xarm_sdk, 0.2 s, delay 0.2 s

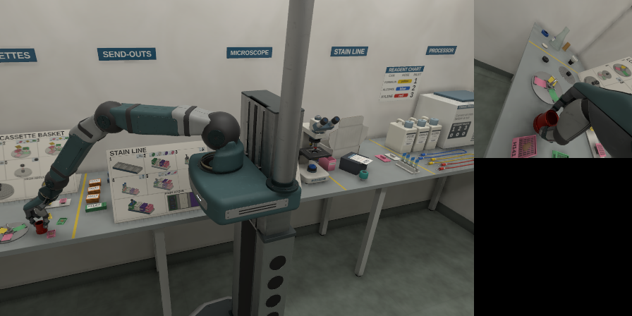R 672 -357 33, 1 0 -100, 85 -52 1, 16, tips 15 23 124, 15 66 125, 7 44 70. Base. Camera 326 797 796, -34 -84 -43, -93 36 3
arm.set_servo_cartesian([672.1, -357.2, 33.3, 179.6, -0.1, 58.4])
arm.set_gripper_position(145)
arm.move_thumb(14.9, 23.4, 124.2)
arm.move_index(15.3, 65.6, 125.3)
arm.move_middle(6.6, 43.9, 69.8)
base.move(0.0, 0.0, 0.0)

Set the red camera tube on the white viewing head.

arm.set_servo_cartesian([672.2, -357.3, 39.2, 179.6, 0.0, 58.3])
arm.set_gripper_position(13)
arm.move_thumb(16.2, 39.0, 120.5)
arm.move_index(18.0, 50.6, 120.4)
arm.move_middle(6.7, 43.9, 64.9)
